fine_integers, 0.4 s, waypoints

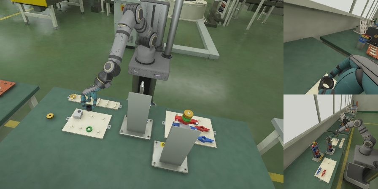R 607 -193 157, 46 10 -88, 24 -97 2, 13, tips 13 21 104, 13 55 105, 6 38 53. Base. Camera 1080 92 721, -75 -6 -66, -17 98 10
60685,-19317,15729,-29850,-3647,-7557,1251,1283,2116,10424,1311,5460,10492,568,3795,5288,0,0,0

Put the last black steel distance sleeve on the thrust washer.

57557,-7139,28060,-29972,-3211,-7508,0,1381,3468,10032,1491,4186,10102,569,3798,5280,0,5,0
